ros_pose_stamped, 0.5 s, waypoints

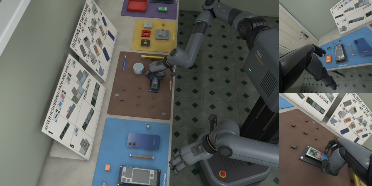R 493 -327 848, 1 1 -100, 85 -53 0, 9, tips 17 28 108, 25 64 109, 6 44 74, -13 40 66. L 561 239 1066, 0 0 -100, -100 0 0, 96, tips 17 13 122, 29 -106 123, 6 -107 125, -18 -107 121. Camera 841 580 2074, -16 -56 -82, -96 28 -1
right_pose: {position: {x: 0.4934, y: -0.3271, z: 0.8481}, orientation: {x: -0.874, y: -0.487, z: -0.006, w: 0.002}}
right_gripper: {position: 0.0090}
right_thumb: {thumb_x: 0.0173, thumb_y: 0.0284, thumb_z: 0.1081}
right_index: {index_x: 0.0255, index_y: 0.0637, index_z: 0.1091}
right_middle: {middle_x: 0.0056, middle_y: 0.0441, middle_z: 0.0743}
right_ring: {ring_x: -0.0131, ring_y: 0.0402, ring_z: 0.0659}
left_pose: {position: {x: 0.5609, y: 0.2391, z: 1.0662}, orientation: {x: 0.707, y: -0.707, z: 0.000, w: 0.000}}
left_gripper: {position: 0.0960}
left_thumb: {thumb_x: 0.0169, thumb_y: 0.0126, thumb_z: 0.1220}
left_index: {index_x: 0.0291, index_y: -0.1060, index_z: 0.1235}
left_middle: {middle_x: 0.0056, middle_y: -0.1069, middle_z: 0.1246}
left_ring: {ring_x: -0.0180, ring_y: -0.1070, ring_z: 0.1210}

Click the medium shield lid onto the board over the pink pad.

right_pose: {position: {x: 0.5565, y: -0.3247, z: 0.8781}, orientation: {x: -0.842, y: -0.539, z: -0.007, w: -0.001}}
right_gripper: {position: 0.0125}
right_thumb: {thumb_x: 0.0173, thumb_y: 0.0264, thumb_z: 0.1081}
right_index: {index_x: 0.0255, index_y: 0.0667, index_z: 0.1091}
right_middle: {middle_x: 0.0056, middle_y: 0.0442, middle_z: 0.0745}
right_ring: {ring_x: -0.0133, ring_y: 0.0401, ring_z: 0.0659}
left_pose: {position: {x: 0.5616, y: 0.2392, z: 1.0661}, orientation: {x: 0.707, y: -0.707, z: 0.000, w: 0.000}}
